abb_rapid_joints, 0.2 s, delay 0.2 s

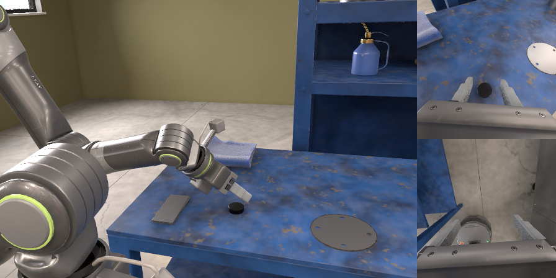R joints 48 11 68 13 -115 8, 641 -235 114, 0 0 -100, 0 -100 0, 110. L joints 31 -1 77 -36 -81 55, 660 290 52, 46 54 -71, 76 -65 0, 56. Torso joints 835. Camera 830 -433 453, -29 89 -35, 96 29 -4
T_ROB_R: MoveAbsJ [48.2,11.2,68.1,13.4,-114.9,8.2], vmax, fine, tool0;
T_ROB_R: g_MoveTo 110.0;
T_ROB_L: MoveAbsJ [30.5,-0.5,77.2,-35.7,-80.5,55.3], vmax, fine, tool0;
T_ROB_L: g_MoveTo 56.3;
Set_torso [835.3];

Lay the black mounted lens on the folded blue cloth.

T_ROB_L: MoveAbsJ [30.2,-0.6,75.8,-35.9,-79.1,56.3], vmax, fine, tool0;
